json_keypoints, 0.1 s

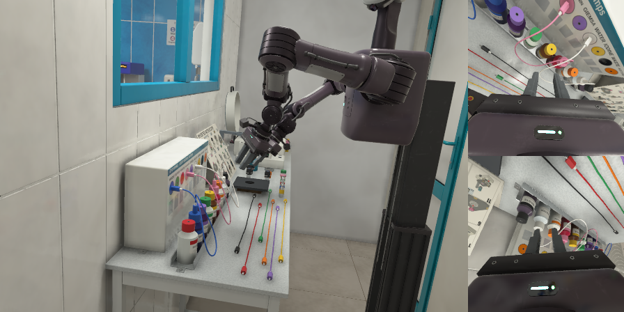R 442 -256 199, 57 23 -79, -62 75 -24, 23. L 467 -2 249, 45 -8 -89, 51 -79 34, 30. Base. Camera 330 1217 555, 13 -97 -22, -99 -15 8
{"right": {"points": [373.6, -283.5, 293.7, 455.6, -272.4, 204.1, 428.9, -240.2, 194.0]}, "left": {"points": [412.4, 7.7, 355.8, 479.6, -22.1, 257.7, 453.9, 17.3, 240.9]}, "base": [0.0, 0.0, 0.000]}

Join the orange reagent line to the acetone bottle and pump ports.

{"right": {"points": [366.0, -284.4, 298.8, 439.1, -277.1, 201.5, 408.8, -248.6, 190.4]}, "left": {"points": [389.2, 18.4, 346.6, 453.4, 3.2, 244.1, 426.5, 34.4, 231.6]}, "base": [-0.2, 0.1, 0.000]}
